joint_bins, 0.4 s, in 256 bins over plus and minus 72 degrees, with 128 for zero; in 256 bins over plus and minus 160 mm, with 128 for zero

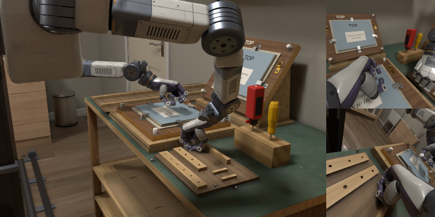R joints 83 21 -134 74 -26 40 73, 480 -76 7, 0 0 -100, -44 90 0, 0, tips 18 38 106, 19 53 107, 7 44 68, -9 40 60, -21 39 54. L joints 17 44 -41 107 42 -29 45, 530 112 109, 11 -62 -77, -97 10 -22, 5, tips 17 -32 106, 18 -61 108, 7 -44 74, -10 -41 66, -21 -39 59. Torso joints 821. Base. Camera -82 -974 493, 43 85 -30, 89 -45 0

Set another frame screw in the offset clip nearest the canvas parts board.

130 130 131 132 123 129 133 1 128 128 128 128 128 128 128 128 126 128 129 127 127 129 126 116 118 141 135 103 116 143 15 128 128 128 128 128 128 128 128 128 128 128 128 128 128 128 128 128 128 128
